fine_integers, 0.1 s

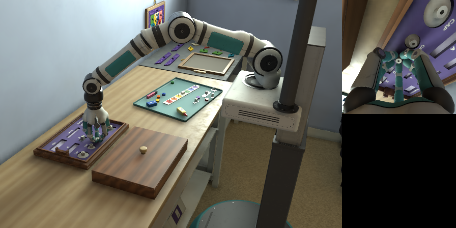R 664 292 34, -1 -2 -100, 95 -32 -1, 20, tips 0 -18 146, 16 -5 146, 11 14 146, -11 15 146, -18 -6 145. Base. Camera -74 1402 866, 30 -83 -48, -93 -37 4
66368,29204,3450,25463,18295,-293,1996,0,-1795,14551,1650,-543,14579,1066,1428,14599,-1078,1463,14569,-1844,-573,14537,0,0,0

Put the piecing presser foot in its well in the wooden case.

66371,29208,3443,25463,18295,-293,2248,0,-1897,14566,1850,-543,14678,1157,1568,14619,-1104,1477,14617,-1844,-573,14637,2,-9,-6
